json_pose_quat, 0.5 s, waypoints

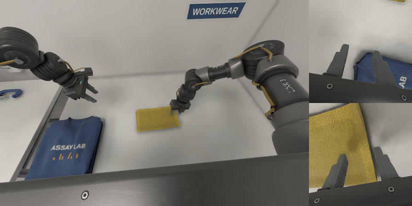R 483 -177 800, -1 13 -99, 6 -99 -13, 47. L 494 261 1012, 14 -26 -96, -99 -1 -14, 41. Base. Head -5 55. Camera 122 -6 1451, 57 -5 -82, -9 -100 0
{"right": {"position": [0.483, -0.177, 0.800], "rotation": [0.067, -0.997, -0.028, 0.003], "gripper": 0.047}, "left": {"position": [0.494, 0.261, 1.012], "rotation": [0.042, 0.697, -0.701, 0.142], "gripper": 0.041}, "base": [0.000, 0.000, 0.000], "head": [-0.086, 0.961]}

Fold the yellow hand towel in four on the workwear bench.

{"right": {"position": [0.483, -0.175, 0.776], "rotation": [0.071, -0.997, -0.029, 0.003], "gripper": 0.041}, "head": [-0.084, 0.960]}
